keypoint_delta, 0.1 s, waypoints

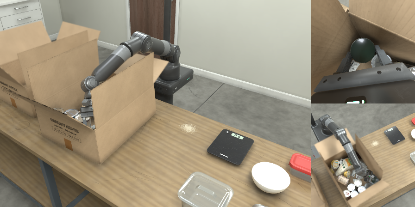R -269 790 987, 14 79 -60, -98 1 -21, 70. Camera 920, 0 54 84, 100 -1 0

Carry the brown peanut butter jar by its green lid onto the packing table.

R500490501490501498509500501
